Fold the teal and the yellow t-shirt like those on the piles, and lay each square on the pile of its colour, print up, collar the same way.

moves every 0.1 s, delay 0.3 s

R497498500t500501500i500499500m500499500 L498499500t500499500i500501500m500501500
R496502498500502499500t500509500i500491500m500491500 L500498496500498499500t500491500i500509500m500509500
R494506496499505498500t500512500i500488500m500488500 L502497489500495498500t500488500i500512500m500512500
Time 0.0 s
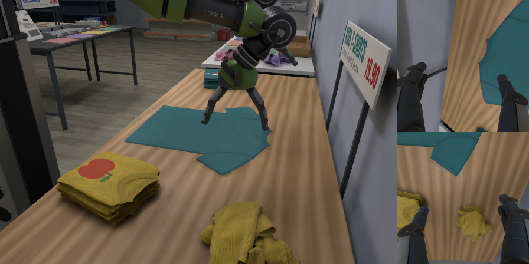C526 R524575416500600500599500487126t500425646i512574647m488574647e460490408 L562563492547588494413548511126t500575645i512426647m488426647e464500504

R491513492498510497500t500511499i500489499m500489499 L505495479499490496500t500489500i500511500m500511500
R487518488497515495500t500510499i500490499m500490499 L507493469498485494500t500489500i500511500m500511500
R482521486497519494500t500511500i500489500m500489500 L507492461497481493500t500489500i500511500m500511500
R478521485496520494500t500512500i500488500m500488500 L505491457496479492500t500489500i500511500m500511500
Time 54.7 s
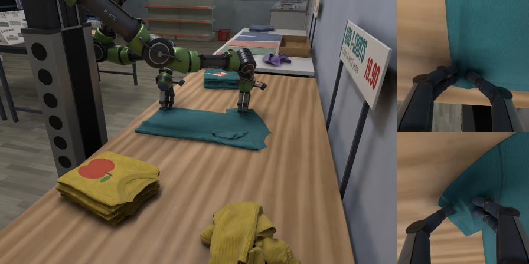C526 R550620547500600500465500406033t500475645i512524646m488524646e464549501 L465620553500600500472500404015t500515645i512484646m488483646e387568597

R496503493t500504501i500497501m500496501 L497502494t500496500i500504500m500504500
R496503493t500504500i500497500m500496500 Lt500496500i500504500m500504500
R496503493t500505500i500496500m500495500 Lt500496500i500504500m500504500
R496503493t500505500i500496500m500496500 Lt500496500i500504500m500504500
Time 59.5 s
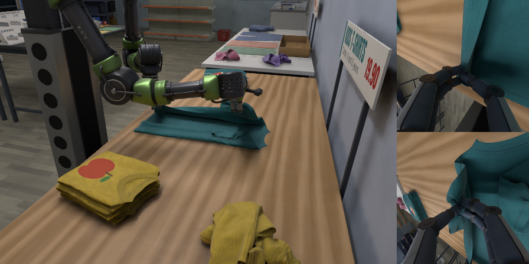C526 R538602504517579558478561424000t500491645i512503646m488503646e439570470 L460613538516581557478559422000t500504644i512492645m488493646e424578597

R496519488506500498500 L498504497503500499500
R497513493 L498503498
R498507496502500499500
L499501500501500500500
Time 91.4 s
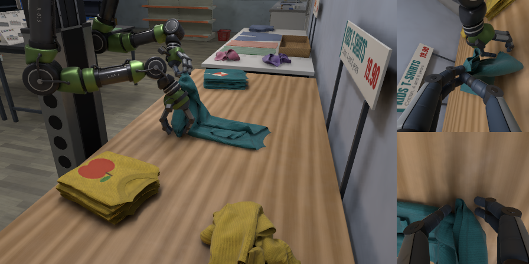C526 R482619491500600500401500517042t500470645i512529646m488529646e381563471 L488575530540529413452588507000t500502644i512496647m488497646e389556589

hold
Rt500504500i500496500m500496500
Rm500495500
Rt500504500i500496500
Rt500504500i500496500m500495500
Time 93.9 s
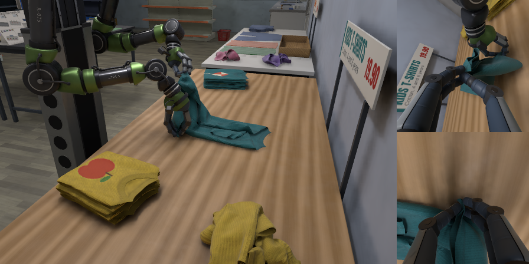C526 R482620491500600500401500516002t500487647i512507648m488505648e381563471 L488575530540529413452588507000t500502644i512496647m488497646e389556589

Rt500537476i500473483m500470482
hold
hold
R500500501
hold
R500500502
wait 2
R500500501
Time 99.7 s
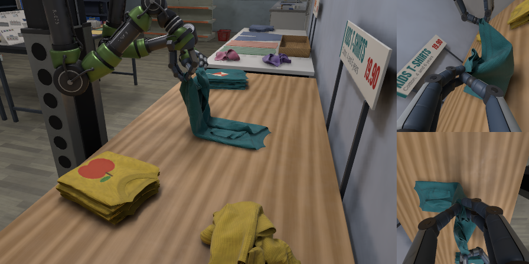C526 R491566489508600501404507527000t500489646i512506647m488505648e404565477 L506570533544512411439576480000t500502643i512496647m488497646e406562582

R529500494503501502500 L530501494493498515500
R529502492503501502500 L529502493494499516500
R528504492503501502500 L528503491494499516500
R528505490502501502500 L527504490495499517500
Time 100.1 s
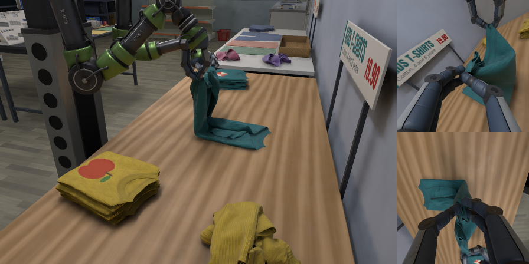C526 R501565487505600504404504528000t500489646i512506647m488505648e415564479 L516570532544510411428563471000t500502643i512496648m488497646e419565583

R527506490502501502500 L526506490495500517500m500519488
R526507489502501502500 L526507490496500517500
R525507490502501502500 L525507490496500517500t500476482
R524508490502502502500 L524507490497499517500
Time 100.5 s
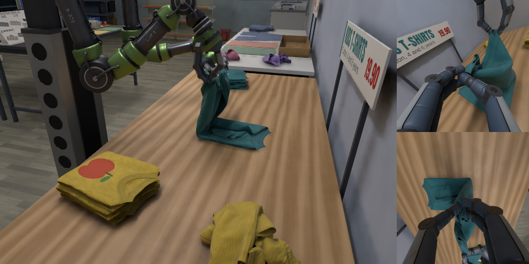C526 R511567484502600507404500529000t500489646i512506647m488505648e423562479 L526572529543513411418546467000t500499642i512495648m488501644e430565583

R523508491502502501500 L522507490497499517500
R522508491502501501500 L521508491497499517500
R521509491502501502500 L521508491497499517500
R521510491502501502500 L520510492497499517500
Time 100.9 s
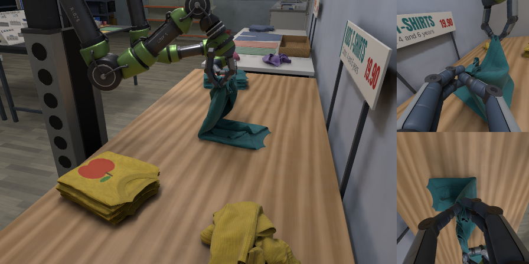C526 R519570481500600510405497531000t500489646i512506647m488505648e430560478 L534575526540517410410528465000t500499642i512495648m488501644e441564583

R520511491502501502500 L520510492498499517500
R519512492502501502500 L519511492498499517500
R518513492502501503500 L518512493499499517500
R517514493502501503500 L517513493499499517500
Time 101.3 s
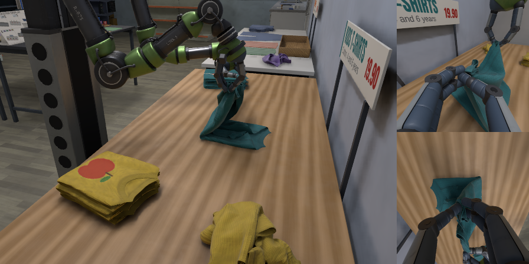C526 R527573478497599512405494531000t500489646i512506647m488505648e436558477 L541578523537521410407509464000t500499642i512495648m488501644e450563583

R516514493 L516514493499499517500
R516515493502501502500 L515513493500499517500
R515515493502501502500 L514513493500499517500
R514515493502501502500 L513513494501498517500
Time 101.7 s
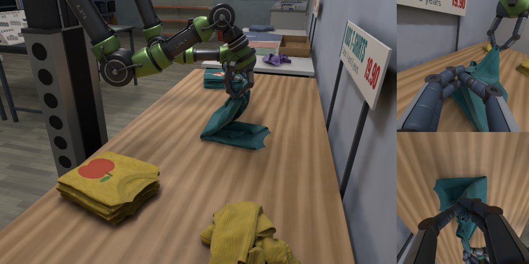C526 R533578476494599514406489532000t500489646i512506647m488505648e440556476 L547583521533527410408490463000t500499642i512495648m488501644e458561582

R511512494501501502500 L511512495501498515500
R508509496 L508509497501498511500
R504505498 L504505498501499507500
R502502499
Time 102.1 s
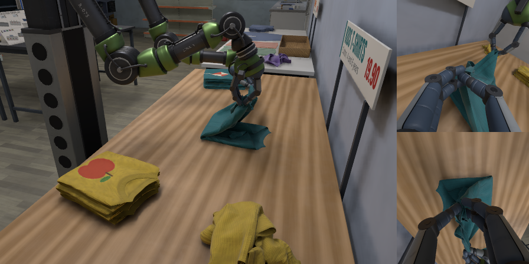C526 R538583474491598516406486533000t500489646i512506647m488505648e444554475 L552587519529533410412473462000t500499642i512495648m488501644e466558581

L499500499500500501500
R499499500501500500500
L499499500
hold
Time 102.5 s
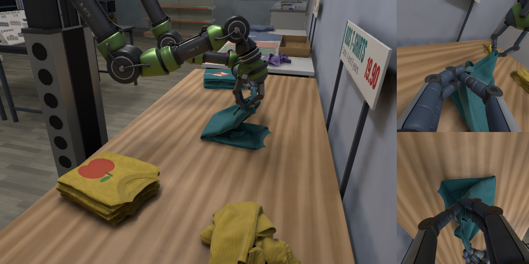C526 R539585473491598516407486533000t500489646i512506647m488505648e445554474 L553589518528535411414468461000t500499642i512495648m488501644e468557581

hold
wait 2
R498499499 L498499500
hold
hold
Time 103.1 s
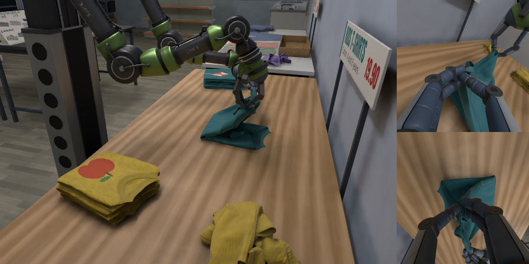C526 R539585473491598517407485533000t500489646i512506647m488505648e445554474 L553589518528535410414468461000t500499642i512495648m488501644e468557581

R498499500
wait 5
R502503498500500501500 L501502499501500502500
R505508497501501502500 L504506497502500504500
R510515495502501503500 L508511495504500507500
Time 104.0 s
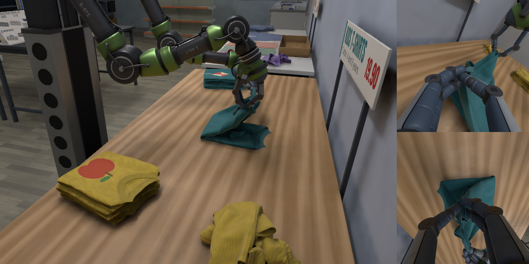C526 R539585473491598517407485533000t500489646i512506647m488505648e445554474 L553589518528535410414468461000t500499642i512495648m488501644e468557581

R513520493503502504500 L512516493506500509500
R515524492503502504500 L513519493507500510500
R515525492503502504500 L513520493509499511500t500476483
R514526493502501503500 L512521493509499511500
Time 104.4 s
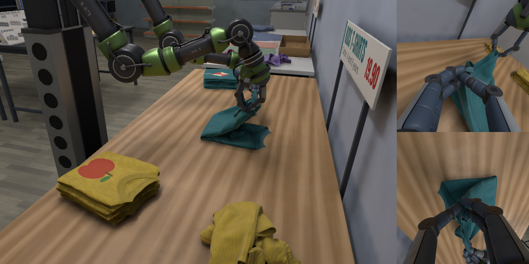C526 R541589472488597519407482533000t500489646i512506647m488505648e448552473 L555592517525539412416464460000t500499642i512495648m488501644e472555580

R513526494502501503500 L511522493510499511500
R512527494501501503500 L510522494510500511500
R511528495501501503500 L510523494511500511500
R510529495501501502500t500535477 L509523495512500510500
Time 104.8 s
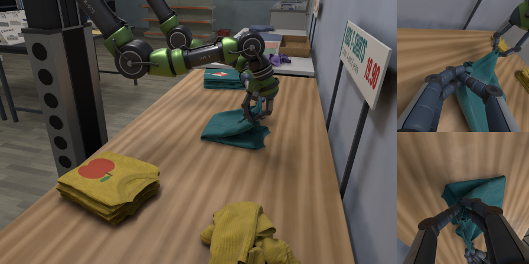C526 R547597470483596522409477534000t500489646i512506647m488505648e454548472 L560600515520550416421457455000t500499642i512496648m488501644e481550578

R508528496501501502500 L508522495513500510500
R506524496 L505518496512500508500
R504519498500501501500 L502512497509500506500
R502511499 L498506499
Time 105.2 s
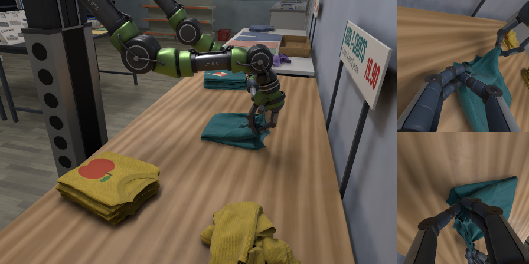C526 R550607468480595523410473535000t500489646i512506647m488505648e459544471 L563608513513562423427454450000t500499642i512496648m488501644e492541575

R500505500 L498501500503500502500
hold
L497498500501500500500
hold
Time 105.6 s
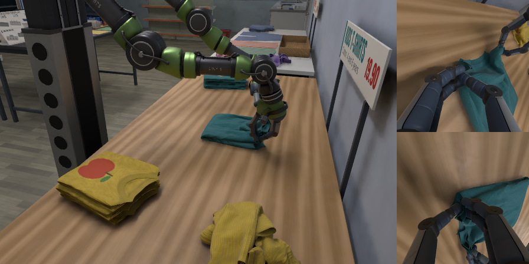C526 R552612468479595524411472535000t500489646i512506647m488505648e462542470 L564612513510569428429454446000t500499642i512496648m488501644e500532573

hold
hold
L497497501
hold
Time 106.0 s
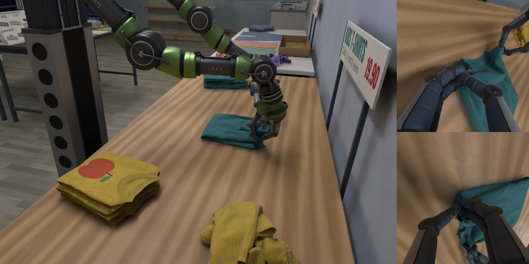C526 R552612468479595523411472535000t500489646i512506647m488505648e462542470 L564612513510569429429454446000t500499642i512496648m488501644e501531573

R499502499t500526484i500482489m500479488 L497498501t500483489i500521487m500512492
R500505497t500503495i500504497m500503496 Lt500503499i500502495m500494499
R501507496t500481500i500523500m500523499 L496499501t500521503i500485498m500480502
R502507496t500476500i500526500m500528499 Lt500526504i500481499m500479502
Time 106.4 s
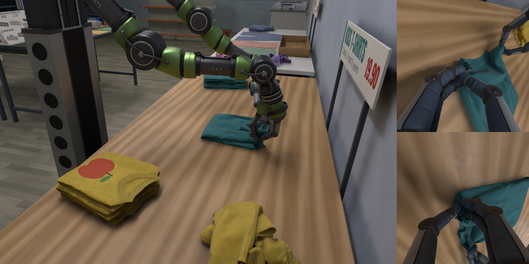C526 R552612468479595523411472535000t500489646i512506647m488505648e462542470 L564612513510569429429454446000t500499642i512496648m488501644e500532573

R502506496t500476502i500523501m500525501 L495499502t500529506i500480501m500482503
R502504497t500489500i500511500m500512500 L495498503t500512502i500490501
R502502497t500497500i500503500 L494498505t500503501i500497501
R503500497t500501500 L494497507t500498500i500501500
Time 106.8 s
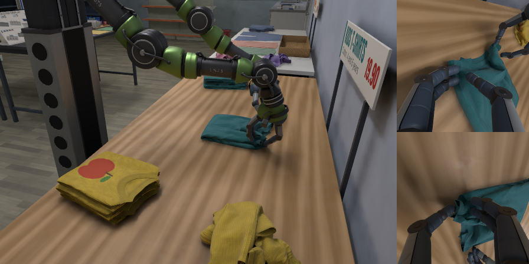C526 R553615467479595524411472535044t500468645i512530647m488529646e463541470 L564613513510569429429454446025t500522645i512479646m488481646e500532573

R503499497 L495497510m500499500
R503497496 L496498512
R501494496 L497495515
R501490494 L497491518
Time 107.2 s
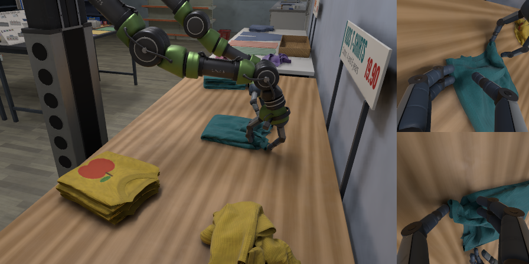C526 R554616465479595524411472536051t500466646i512533646m488533646e465539469 L563612515510569429429454446031t500525646i512477647m488478646e496537574

R499485493 L498485523
R497480492 L497481527
R495474493 L498477532
R493469494 L498474536
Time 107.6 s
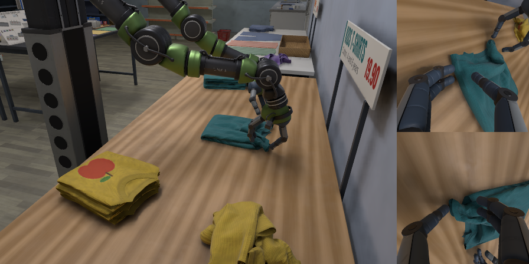C526 R555613464479595523411472536050t500466646i512533646m488533646e466538468 L563611521510570429429454446030t500524646i512477647m488477647e492541577

R491466496 L497473539
R489465498 L497473539
R489468500 L497476536
R490474501 L496480531
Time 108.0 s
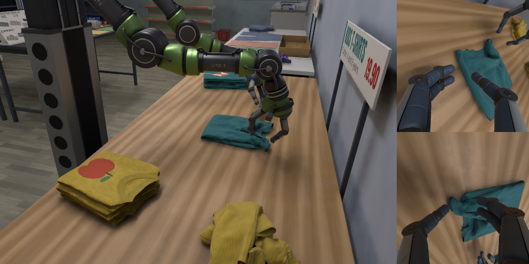C526 R553604462480595523411472536050t500466646i512533646m488533646e463541468 L562603532510569429429454446030t500524646i512477647m488477647e486546582

R493483501 L496486521
hold
hold
hold
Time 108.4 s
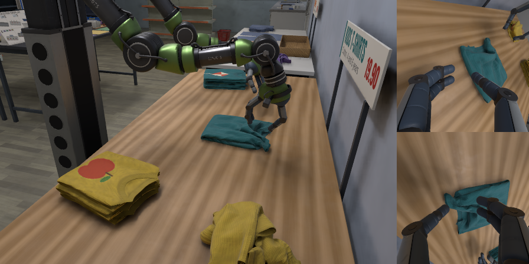C526 R551595462480595523411472536050t500466646i512533646m488533646e460543468 L561596543510569429429454446030t500524646i512477647m488477647e483548587

hold
R498500505499500498500
R497500511497500495500
R496502520495499492500
R495502526493499489500
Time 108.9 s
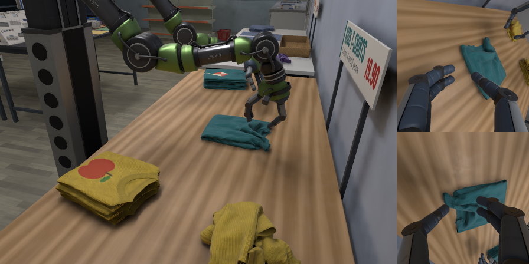C526 R550595462479595523411472536050t500466646i512533646m488533646e460543468 L561596543510569429429454446030t500524646i512477647m488477647e483548587

R494504529492499488500
R495504529491499487500
R495505528491498487500
R496506528491498486500
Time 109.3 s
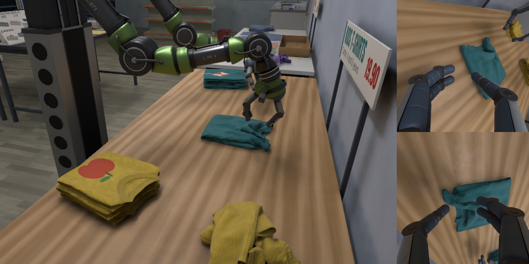C526 R550595468488598518408482536050t500466646i512533646m488533646e453549473 L561596543510569429429454446030t500524646i512477647m488477647e483548587

R496507526491498486500
R497509525491498487500
R499512523491498487500
R500514522491497488500
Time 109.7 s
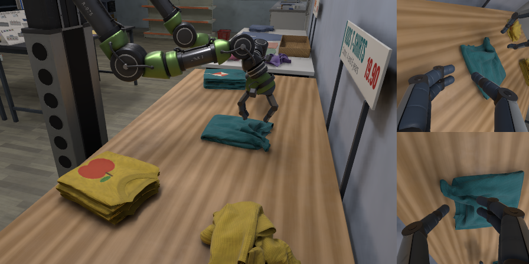C526 R549597477503600507407500535050t500466646i512533646m488533646e444555478 L561596544510569429429454446030t500524646i512477647m488477647e483548587

R501514517492498489500
R501512513494498492500
R501510507496499495500
R501509503
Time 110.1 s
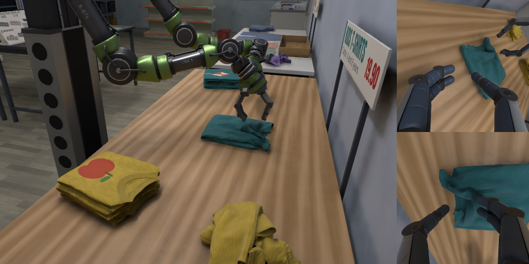C526 R549601485517599497407517532050t500466646i512533646m488533646e437558482 L561596544510569429429454446030t500524646i512477647m488477647e483548587

R502510500
R504511500
R505512499
R506512499
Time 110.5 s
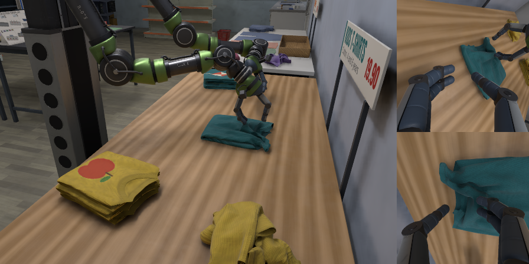C526 R550605487522597493408523530050t500466646i512533646m488533646e435558482 L561596544510569429429454446030t500524646i512477647m488477647e483548587

R507512497
R508511497
R510509496
R511508496
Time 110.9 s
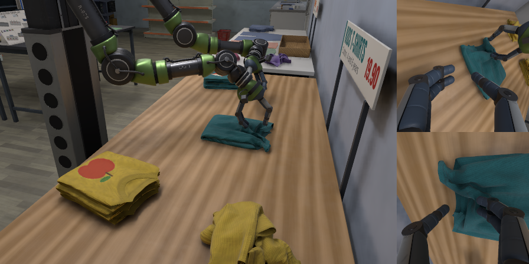C526 R552609487522597493408523530050t500466646i512533646m488533646e438557483 L561596544510569429429454446030t500524646i512477647m488477647e483548587

R512506495
R512506495
R511504496
R508502497
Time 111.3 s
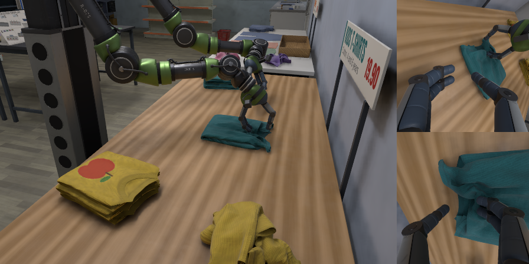C526 R555613486522597493408523530050t500466646i512533646m488533646e442555483 L561596544510569429429454446030t500524646i512477647m488477647e483548587

R504501498
Rm500499500
hold
hold
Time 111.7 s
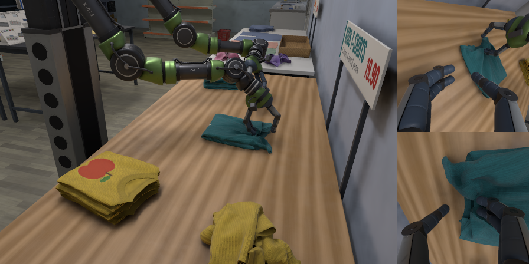C526 R559614485522597493408523530050t500466646i512533646m488534646e445554483 L561596544510569429429454446030t500524646i512477647m488477647e483548587

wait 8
Rm500499501
hold
R499496500e502496500 L499496500e503495500
R499489500m500499500e502489500 L499489499e503488500
R499479500e502481500 L499479499e502480500
R499471499e501475500 L499470499e501475500
R499468499m500500499e501473500 L498467500e501473500
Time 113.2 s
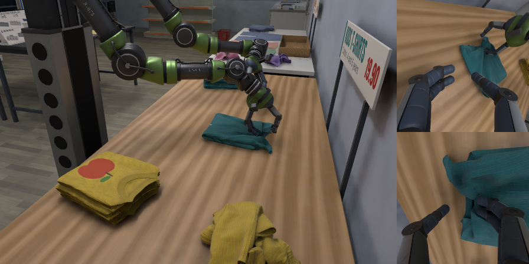C526 R559614485522597493408523530050t500466646i512533646m488533647e445553483 L561595544510569429429454446030t500524646i512477647m488477647e483547587

R499469499e501472500 L498468500e501472500
R499471499e502472500 L498471500e502471500
R499474499e502471500 L499474499e503470500
R499480499e502473500 L499481499e504471500
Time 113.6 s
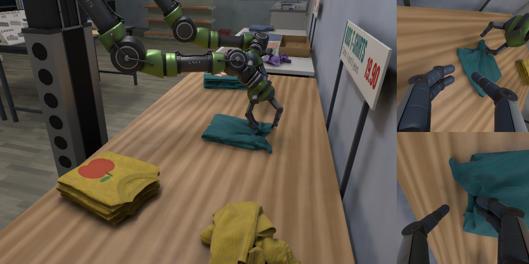C526 R560605485523597493408524530050t500466646i512533646m488532647e445545483 L561586544510569429429454446030t500524646i512477647m488477647e483540587

hold
hold
R499499500
R499499500
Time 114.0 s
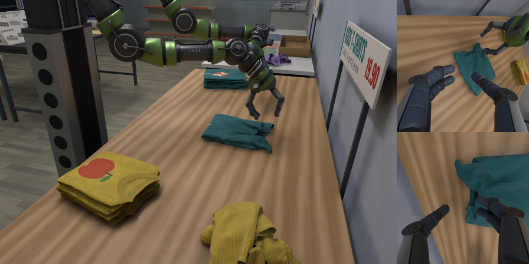C526 R560597485522597493408524530050t500466646i512533646m488533646e445536483 L561579544510569429429454446030t500524646i512477647m488477647e483531587

hold
hold
R496499501501503499500t500493500i500507500m500507500 L498500500501500500500t500507500i500493500m500493500
R494499502502506499500t500485500i500515500m500515500 L498502501502499501500t500510500i500490500m500490500
R491500504504511500500t500478500i500522500m500523500 L497505502503498501500
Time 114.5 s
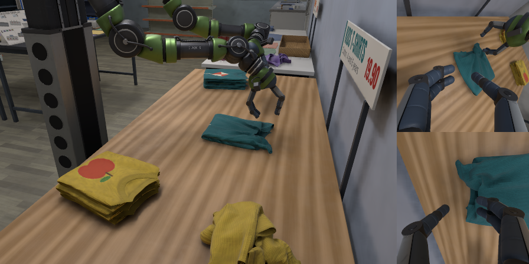C526 R560597485522597493408523530050t500466646i512533646m488533646e445536483 L561578544510569429429454446030t500524646i512477647m488477647e483531587

R489500505504515501500t500474500i500526500m500526500 L497507503504497501500
R487500506505518502500t500474500i500526500m500527500 L496509504505497501500
R487500506505519502500t500484500i500516500m500518500 L496509505506497501500
R487501506505519502500t500490499i500510499m500510499 L495509505506497501500
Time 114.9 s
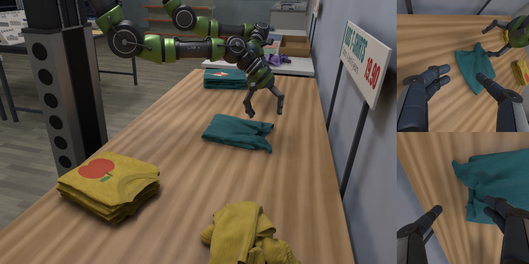C526 R558597486522597494411522540094t500444646i512555647m488555647e444537483 L561580544510571431431455444049t500534646i512468647m488468647e482531587

R487501506504519502500 L495509504505497501500
R487502506504519502500m500501500 L494510504505498501500
R487502506504520502500 L493510504505498501500
R487502506504520502500 L493509504506498500500
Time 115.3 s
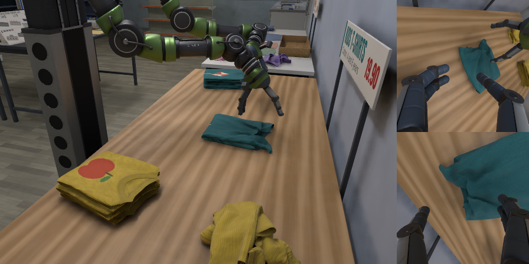C526 R553598488519598495421518559126t500426646i512573647m488573647e444536485 L560583546511576436433458439050t500534646i512467647m488467647e480533587

R487502506504520503500 L493509504506498500500
R487502505504519503500 L493509504506498500500
R487503505503519503500 L492509504506499500500
R487503505503519502500 L492509504506499500500
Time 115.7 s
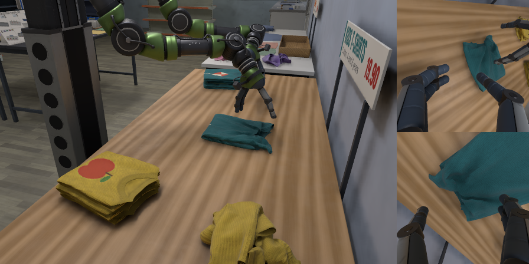C526 R550599490515599496436513576126t500425645i512574646m488574647e446535487 L558587548512580441435461435050t500534646i512467647m488467647e477534587

R488503506503519502500 L491509503506499500500
R487503505503520502500 L491509503507499500500
R488503505503520503500 L491509503507500500500
R488503505503520503500 L491509504507500500500
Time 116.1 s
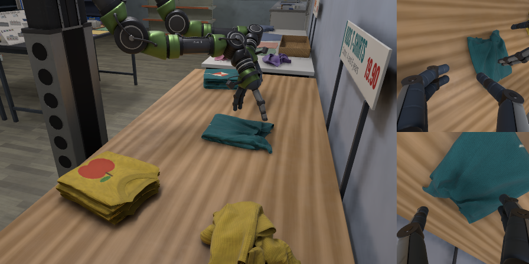C526 R546600492512599497454508588126t500425645i512574646m488574647e447534489 L556590549513583446436465431050t500534646i512467647m488467647e475536586

R488504505502519503500 L489510504507501500500
R488505505502519503500 L488510504507501501500
R488505505502519502500 L487509504508502501500
R488505504502520502500 L487509504508502501500
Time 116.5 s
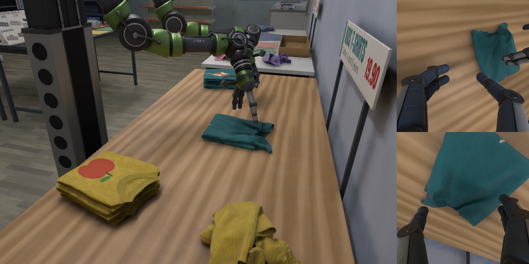C526 R542601494508600498475504597126t500425645i512574646m488574647e450532490 L553594551513587453436471429050t500534646i512467647m488467647e472538585

R488506504502520502500 L486509503508503502500
R488507504502520503500 L485509503508503502500
R489507504502520503500 L484509503508504502500
R489507504501520503500 L483509504509504502500
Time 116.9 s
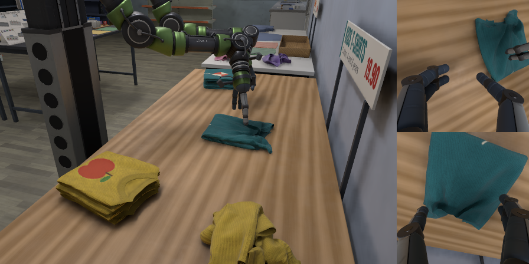C526 R538603496505600498497502600126t500425645i512574646m488574647e453530492 L549597552510591460435476428050t500534646i512467647m488467647e469539584

R489507504501519503500 L483509504509505502500
R491506503501516502500 L485507503508504503500
R492505502501513502500 L488505502506504502500
L492503501
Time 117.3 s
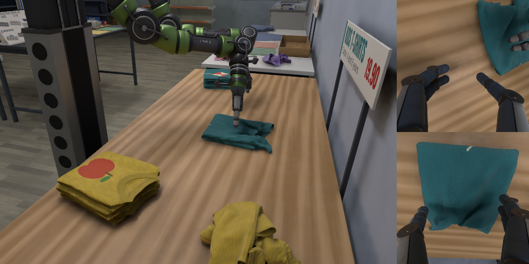C526 R535606497502600499519501598126t500425645i512574646m488574647e457527493 L544601554506595469432481429050t500534646i512467647m488467647e467540583

R496501500
R498500500500501500500
hold
hold
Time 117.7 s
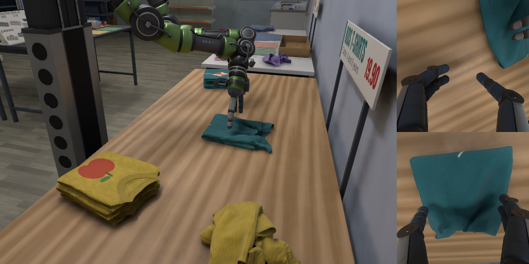C526 R533608498500600499530501595126t500425645i512574646m488574647e459525493 L541603555504596474430484430050t500534646i512467647m488467647e466540583

R498499499
hold
hold
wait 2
R499502499
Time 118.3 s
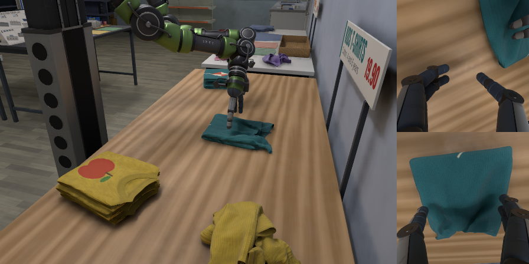C526 R533608498500600499530501595126t500425645i512574646m488574647e459526493 L541603555504596474430484430050t500534646i512467647m488467647e466540583

R499505499
R500509499
R500511499
R500513499
R499514499
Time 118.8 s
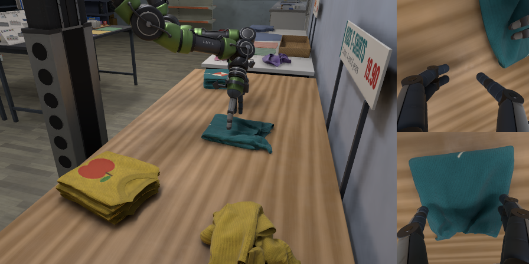C526 R533609498500600499530501595126t500425645i512574646m488574647e460525493 L541603555504596474430484430050t500534646i512467647m488467647e466540583

R499512499
R498509499
R497505499
R494502500
